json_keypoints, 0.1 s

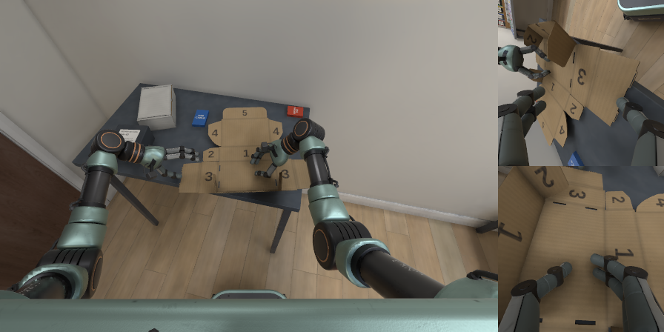R 567 -28 802, 2 62 -78, 97 16 15, 28, tips 0 -22 145, 12 22 147, -12 25 147. L 543 214 840, 16 -74 -66, -14 64 -75, 105, tips 0 62 145, 12 -60 146, -12 -60 147. Base. Head 0 55. Camera 122 2 1445, 57 0 -82, 0 -100 0
{"right": {"points": [565.0, -103.0, 896.0, 543.7, -32.1, 798.5, 590.6, -24.3, 805.8], "thumb": [0.0, -21.8, 144.6], "index": [11.5, 21.8, 146.7], "middle": [-11.5, 24.9, 146.8]}, "left": {"points": [523.9, 302.5, 919.5, 534.4, 254.4, 793.5, 551.8, 174.1, 887.4], "thumb": [0.0, 61.7, 144.9], "index": [11.5, -60.3, 146.4], "middle": [-11.5, -60.3, 146.5]}, "base": [0.0, 0.0, 0.000], "head": [-0.001, 0.960]}

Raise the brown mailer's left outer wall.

{"right": {"points": [562.8, -106.3, 883.8, 538.1, -36.5, 785.7, 589.6, -28.4, 792.7], "thumb": [0.0, -28.8, 147.6], "index": [11.5, 22.1, 146.8], "middle": [-11.5, 19.9, 146.8]}, "left": {"points": [525.9, 297.8, 922.9, 536.0, 249.6, 796.4, 553.8, 168.6, 892.3], "thumb": [0.0, 62.8, 144.7], "index": [11.5, -60.5, 146.2], "middle": [-11.5, -60.7, 146.4]}, "base": [0.0, -0.2, 0.000], "head": [0.000, 0.960]}
